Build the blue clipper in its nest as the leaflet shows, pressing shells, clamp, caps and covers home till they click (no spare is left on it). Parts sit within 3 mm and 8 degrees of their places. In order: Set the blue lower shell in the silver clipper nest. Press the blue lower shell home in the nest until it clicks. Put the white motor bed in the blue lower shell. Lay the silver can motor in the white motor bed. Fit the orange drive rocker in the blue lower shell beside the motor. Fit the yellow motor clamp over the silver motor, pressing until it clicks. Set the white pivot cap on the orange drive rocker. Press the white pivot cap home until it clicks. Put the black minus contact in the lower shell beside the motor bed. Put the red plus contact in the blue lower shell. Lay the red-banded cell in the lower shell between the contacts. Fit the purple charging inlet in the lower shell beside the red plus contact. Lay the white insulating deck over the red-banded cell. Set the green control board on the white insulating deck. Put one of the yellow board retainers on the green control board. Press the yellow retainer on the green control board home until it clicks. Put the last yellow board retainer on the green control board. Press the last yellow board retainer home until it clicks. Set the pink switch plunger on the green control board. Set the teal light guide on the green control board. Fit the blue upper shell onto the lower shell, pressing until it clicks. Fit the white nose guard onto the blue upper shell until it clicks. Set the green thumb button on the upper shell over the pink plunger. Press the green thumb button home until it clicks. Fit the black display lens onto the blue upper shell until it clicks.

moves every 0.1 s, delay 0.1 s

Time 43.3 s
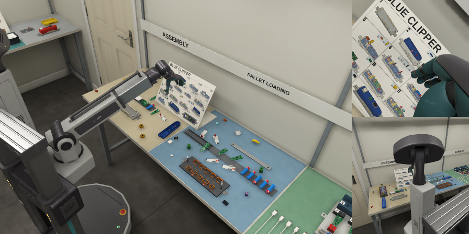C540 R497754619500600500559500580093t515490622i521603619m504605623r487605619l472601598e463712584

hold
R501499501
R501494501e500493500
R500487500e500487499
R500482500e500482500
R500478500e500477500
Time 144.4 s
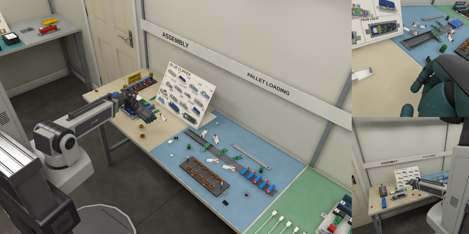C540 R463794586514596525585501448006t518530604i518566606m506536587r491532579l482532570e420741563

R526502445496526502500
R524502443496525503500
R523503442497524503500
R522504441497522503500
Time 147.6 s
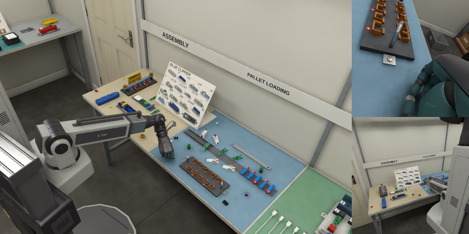C540 R494811530517598504525500403000t518536604i519559604m506536587r491532579l482532570e456755540

Rt500499499m500499498r500499497l501500498
Rt500500499i500498499m500499496r500499496l501500497
Rt500501499r500499496
Rm500499497r500499496l501500498
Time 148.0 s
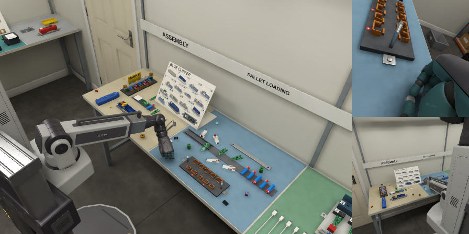C540 R494811530517598504525500403000t518535604i519558603m507535584r491531576l482532568e456755540

Rm500499498
R501499501
R501492501
R500483502t500501499m500500499l501500500
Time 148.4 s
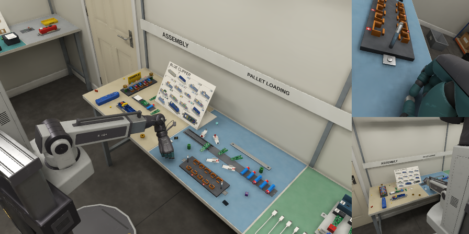C540 R494810530517599504525500403000t518535604i519558603m507534582r491530574l482532566e456753541

R495476508500497500500
R489473517500493500500
R480475531500488500500
R473479543500484500500
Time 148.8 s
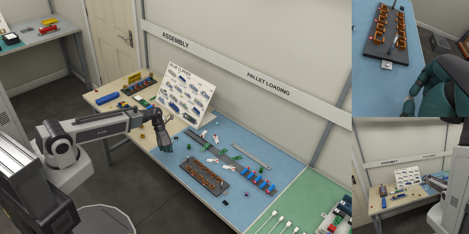C540 R489799537516598506534500406000t518536604i519558604m507535581r491530574l482532566e449745544

R469484550500482500500
R467489552500481500500
R466492553501480500500
R466494553501480500500
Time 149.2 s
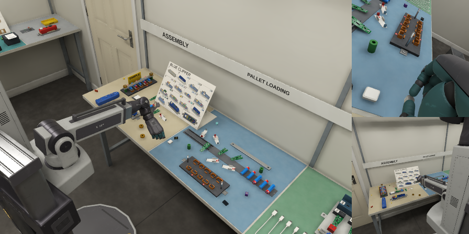C540 R475794558515598510558499419000t518536604i519558604m507535581r491530574l482532566e432740555

R466497554501481500500
R466499555501482500500
R466500554500483501500
R466501554500483501500
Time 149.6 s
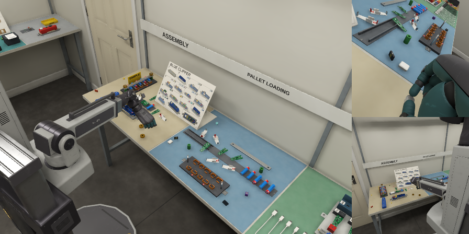C540 R459792580512598513577499437000t518536604i519558604m507535581r491530574l482532566e417739567

R465502554501483501500
R465503554501482501500
R465503554501482501500
R465503553501482501500
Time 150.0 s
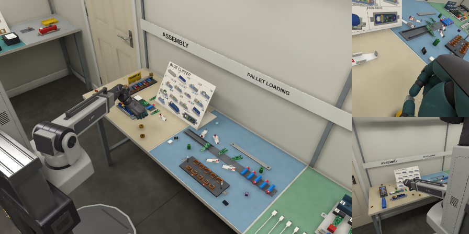C540 R443793602508598515591499458000t518536604i519558604m507535581r491530574l482532566e404740580

R464502553501481501500
R464501553501481501500
R464502552501480501500
R464502551501480501500
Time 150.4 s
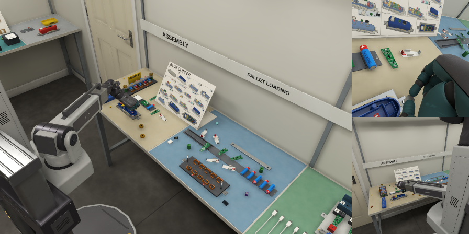C540 R427794624503599517599500484000t518536604i519558604m507535581r491530574l482532566e392740592

R464503551501480501500
R465504550501480500500
R470507543501483500500
R477509534501486501500
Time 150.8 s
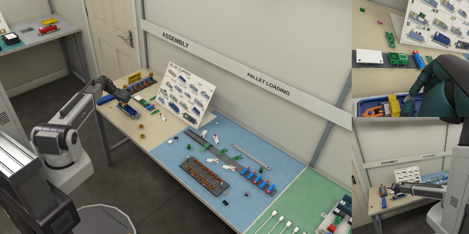C540 R411795643499599517599499511000t518536604i519558604m507535581r491530574l482532566e382742604

R486512521501491501500
R494512510501496501500
R499508503
hold
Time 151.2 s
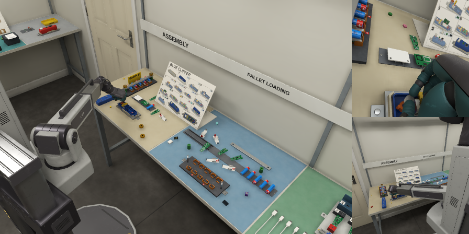C540 R407800649497598518598500519000t518536604i519558604m507535581r491530574l482532566e380746607

hold
hold
R502502499502499500500
R502504499505499501500
R502504499505499501500
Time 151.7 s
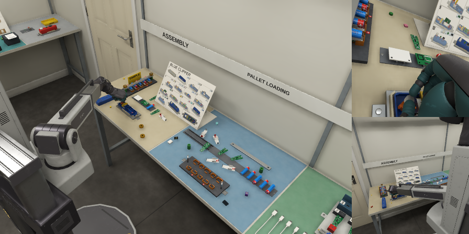C540 R407800649496598519598500520000t518536604i519558604m507535581r491530574l482532566e380746606

R501503499
R501503500
R501505500
R501506500
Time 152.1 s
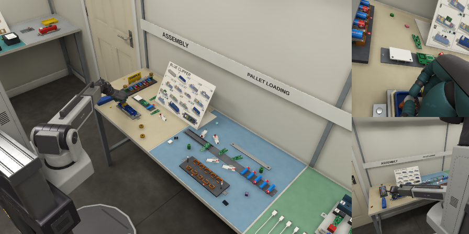C540 R407802649495597523598500521000t518536604i519558604m507535581r491530574l482532566e380748604

R501505500
hold
R501501500
hold
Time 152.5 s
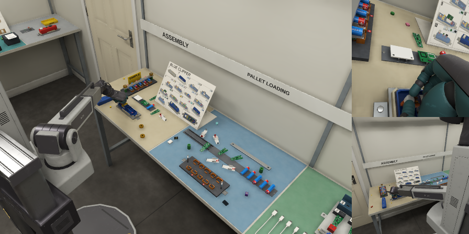C540 R407803649495597523598500521000t518536604i519558603m507535581r491530574l482532566e380749604

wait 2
Rt500501500i500499500r500500499l501500500
Rt500499500i500501500r500500499l499500500
Rr499500500l500500501
Rt500498500i500502500r500500501l500500501
Rt500498500r500500501l501500500
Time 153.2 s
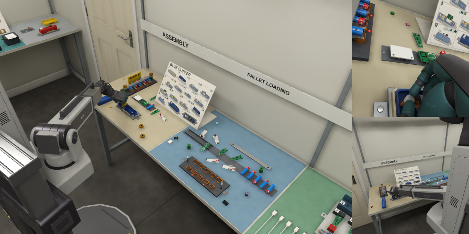C540 R407803649495597523598500521000t518535604i519558603m507535581r491530574l482531566e380749604

Rt500495501i499506502r501500500
Rt500495500i498509502m500501503r500500501l501501502
Rr500501502
Ri500503501m500501503r500501503
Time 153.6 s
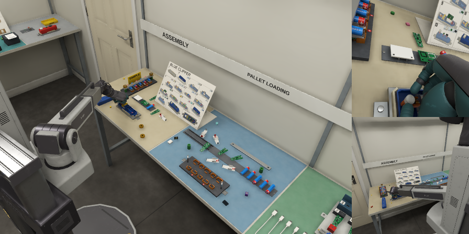C540 R407803649495597523598500521005t518530604i518565605m507535583r492530575l482532567e380749604

R501499500m500501503r500501502l500501502
R501497500i500499500l500500502
R501496500497500500500
R501497500491500499500
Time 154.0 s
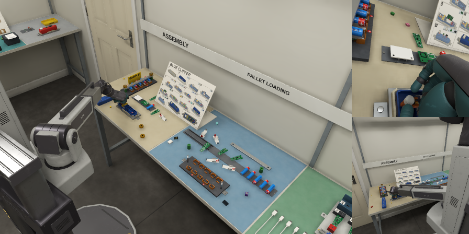C540 R407802649495598521598500521008t518529604i518567605m507536586r492531578l482532569e380748605

R501499500486500498500l500500502
R502499501484500497500
R502498501487500497500
R501499500493500499500
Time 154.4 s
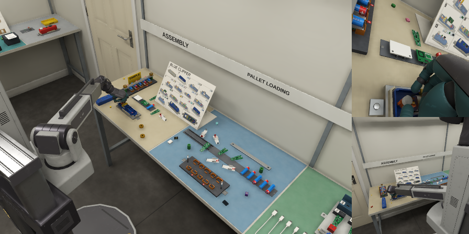C540 R407802648500600502598500521008t518529604i518567605m507536586r492532578l482532570e379747614

R501500499
hold
Rt500503500i501497499
Rt500505500i501495499
hold
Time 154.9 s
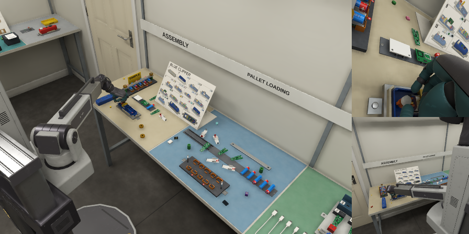C540 R407802648500600500598500521006t518530604i518565605m507536586r492532578l482532570e379747614

Ri500496499
Ri500496499
Rt500501500i501496499
Rt500502500i501496499
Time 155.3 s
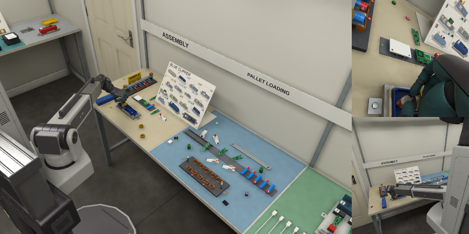C540 R407802648500600500598500521000t518534604i519560604m507536586r492532578l482532570e379747614

Rt500503500i501496499
Rt500504500i500496499
Rt500504500i500496499
Rt500504500i500497500
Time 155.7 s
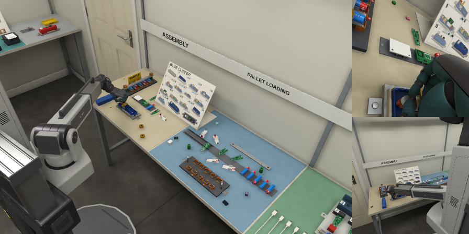C540 R407802648500600500598500521000t518537604i520555602m507536586r492532578l482532570e379747614

hold
R501501500t500503500
R501503500
R501505500t500503500
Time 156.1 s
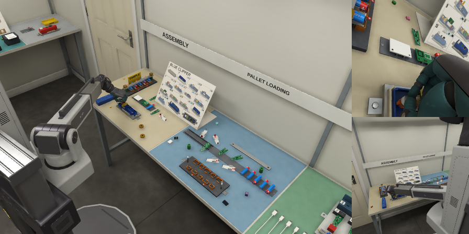C540 R407802648500600500598500521000t518541604i520553603m507536586r492532578l482532570e379747614

R501507500
R502509500
R502511500t500502501
R502513500
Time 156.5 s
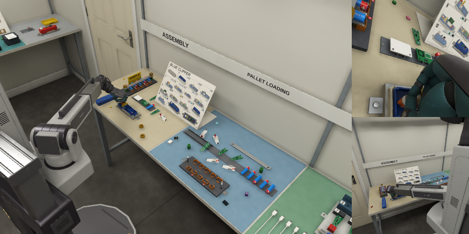C540 R407803648500600500598500521000t517542602i520553601m507536586r492532578l482532570e379748615

R501515501
R502501501
Rt501497503i500501502
Rt501499501i500499500m500499498r500499497l501500498
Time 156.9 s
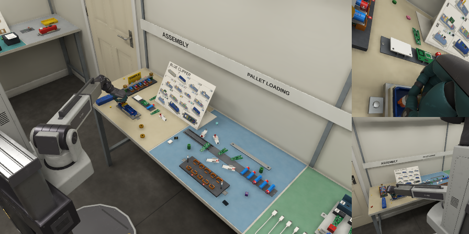C540 R407803648500600500598500521000t517542603i520554603m507536586r492532578l482532570e379747615

Rt501500500i500498499m500498496r500499496l501499497
Rm500498496l501499496
Rm500498496r500499496l501500497
R501501500m500499497l501500498
R501496499t501497502i500502501m500500499l501500500
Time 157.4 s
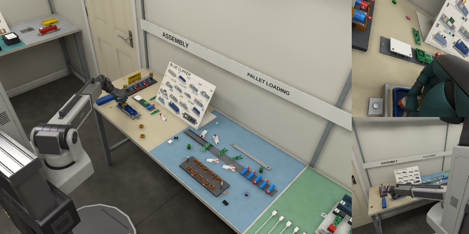C540 R407803648500600500598500521000t517541602i520553602m507534582r492530574l482531566e379747615

R502489498t500490503i498510503m500501503r500500502l500501502
R510484491t500484501i498517503r500501503l500500504
R521484481500501500500t499488499i497516502
R534487468t499490500m499501503r499501503l500501502
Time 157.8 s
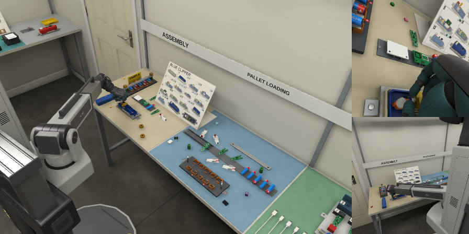C540 R410798646500600500598500521005t517530604i518565605m507535584r492531576l482531568e383743611

R543491459500502500500i499504500l500501502
R548494453500503500500m500501502
R549496451500503500500t501499500m500501501
R549499451500503499500
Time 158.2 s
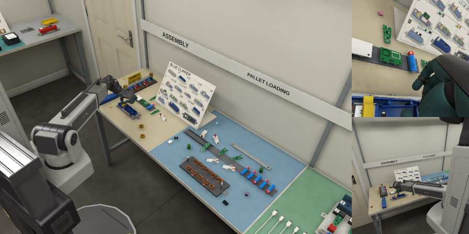C540 R428794628499600500598501517016t516523605i517572605m506536586r491532578l482532570e398740594

R549500451499504499500
R549501450499506500500
R549501449500507500500
R548502449500506499500
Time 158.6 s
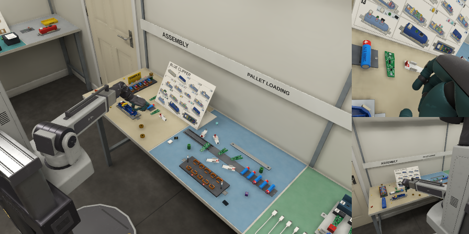C540 R449794608499600500599501511016t517523604i517572605m506536586r491532579l482532570e415739577

R548502449499506499500
R549503450499505499500
R549503450500504499500
R549503450
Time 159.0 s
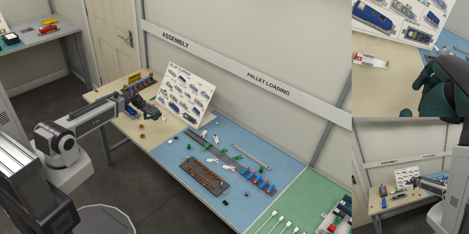C540 R470795587499600500600501503016t517523604i517572605m506536586r491532579l482532570e430740561

R550503451
R548504454499499500500
R544504458499498500500
R534503468499498499500
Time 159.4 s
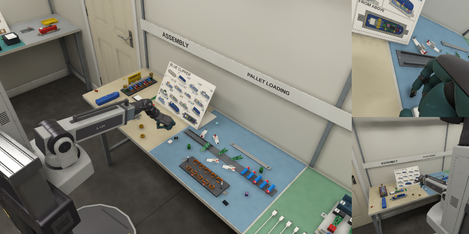C540 R490797567499600500600501503016t517523604i517572605m506536586r491532579l482532570e447741545

R523502479
R512502489
hold
hold
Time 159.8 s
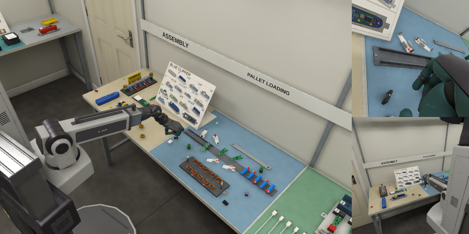C540 R499797559500600500600500505016t517523604i517572605m506536586r491532579l482532570e452742540

hold
R501500501
hold
R501500501
hold
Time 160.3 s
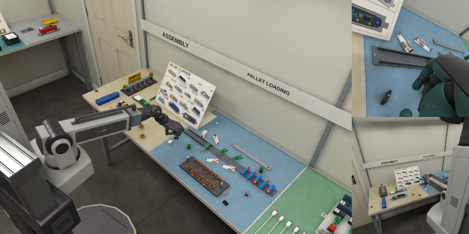C540 R499797559500600500600500505016t517523604i517572605m506536586r491532579l482532570e452742541

hold
R502508505500499500500
R504516509500497500500
R506521512500496500500
R507523512500496500500
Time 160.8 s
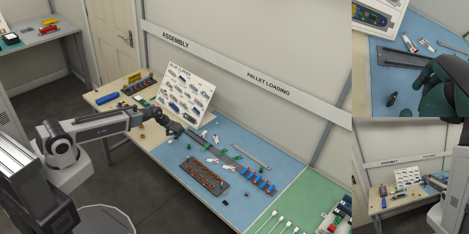C540 R500803562500600500600500508016t517523604i517572605m506536586r491532579l482532570e453746543

R505522509
R502519504t500502500i500498500
R501511501t500501500i500499500
R500504500t500504499i501496499m500500499r500499498l501500499
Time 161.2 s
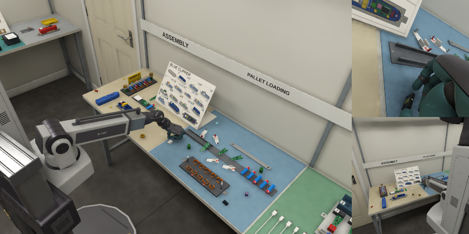C540 R501810565500600500599500510015t517524604i517571605m506536586r491532579l482532570e455753545

Rt500502500i500498500m500500501r500500499l500501501
Rt500503499i501497499m500500499l500501500
Rt500499500i500499500m500500501l500501501
Rt500500499i500498500
Rt500503499i500495499m500499498r500499497l501499499
Rt500502500i500499500m500501500r500499500l501500501
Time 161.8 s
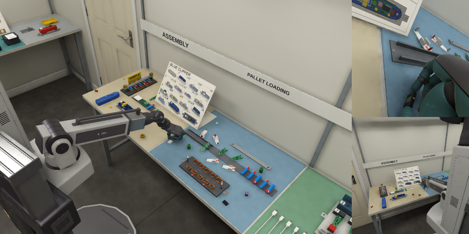C540 R501810565500600500599500510010t517527603i518567605m506536586r491532578l482532570e455753545

Rt500502500i500498499m500501500r500500499l501500501
Rt501505499i501494498m500499497r500499497l501500498
Rt501509497i502490496m500498496l501499496
Rm500498496r500499496l502499496
